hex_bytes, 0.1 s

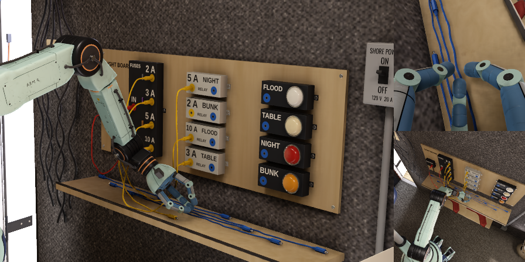R -9 540 1800, 74 61 -28, -57 79 21, 14, tips 0 -15 147, 13 8 146, -13 8 147. Base. Camera 583, 0 18 98, 100 -2 0

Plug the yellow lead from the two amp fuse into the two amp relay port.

8648177A3800800800E62800800800800800800800800800800800800
